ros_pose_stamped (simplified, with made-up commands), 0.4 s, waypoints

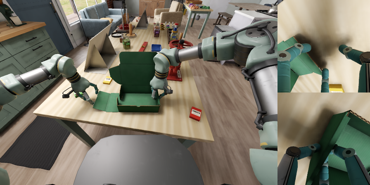R 504 -104 824, -10 4 -99, 8 100 3, 6, tips 0 -17 145, 6 4 142, -6 5 143. L 509 291 814, 0 -22 -97, 1 97 -22, 72, tips 0 46 147, 39 -17 146, -39 -17 146. Base. Head 0 47. Camera 105 2 1296, 68 0 -73, 0 -100 0
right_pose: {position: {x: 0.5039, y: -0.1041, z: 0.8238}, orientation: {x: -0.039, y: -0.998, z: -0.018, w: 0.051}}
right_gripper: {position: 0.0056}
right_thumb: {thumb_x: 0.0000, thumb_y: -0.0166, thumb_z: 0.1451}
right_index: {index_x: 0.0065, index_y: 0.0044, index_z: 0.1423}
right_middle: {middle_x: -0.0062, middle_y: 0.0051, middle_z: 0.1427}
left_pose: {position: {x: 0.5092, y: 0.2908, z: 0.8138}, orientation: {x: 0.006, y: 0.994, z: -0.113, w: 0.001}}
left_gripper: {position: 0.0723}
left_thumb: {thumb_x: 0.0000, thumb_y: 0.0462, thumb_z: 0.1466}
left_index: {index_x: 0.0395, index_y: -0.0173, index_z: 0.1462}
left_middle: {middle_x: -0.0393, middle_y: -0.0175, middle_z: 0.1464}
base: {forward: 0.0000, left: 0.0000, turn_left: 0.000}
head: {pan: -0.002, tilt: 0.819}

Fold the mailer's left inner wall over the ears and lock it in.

right_pose: {position: {x: 0.5038, y: -0.1025, z: 0.8216}, orientation: {x: -0.037, y: -0.998, z: -0.022, w: 0.052}}
right_gripper: {position: 0.0006}
right_thumb: {thumb_x: 0.0000, thumb_y: -0.0090, thumb_z: 0.1417}
right_index: {index_x: 0.0023, index_y: 0.0008, index_z: 0.1393}
right_middle: {middle_x: -0.0012, middle_y: 0.0006, middle_z: 0.1397}
left_pose: {position: {x: 0.5082, y: 0.2572, z: 0.8311}, orientation: {x: 0.005, y: 0.970, z: -0.242, w: -0.003}}
left_gripper: {position: 0.0801}
left_index: {index_x: 0.0415, index_y: -0.0266, index_z: 0.1468}
left_middle: {middle_x: -0.0413, middle_y: -0.0268, middle_z: 0.1470}
base: {forward: 0.0000, left: -0.0001, turn_left: -0.001}
